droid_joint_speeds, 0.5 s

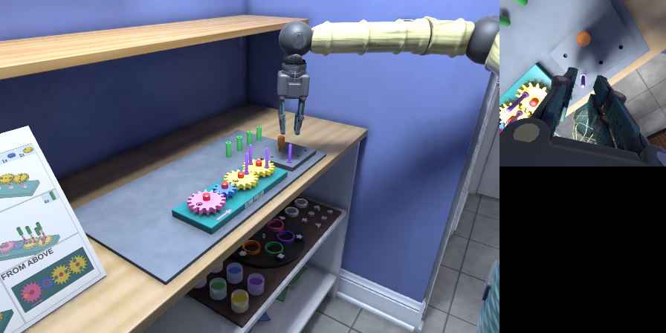R joints 111 58 73 102 101 88 -85, 741 -341 131, 1 1 -100, -79 -62 -1, 27. Torso joints 565. Base. Camera 216 474 491, 57 -69 -45, -77 -64 0

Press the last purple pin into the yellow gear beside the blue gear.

[-0.03, 0.00, -0.03, 0.00, -0.03, -0.04, -0.01, 0.76, 0.000, 0.000, 0.000, 0.000]
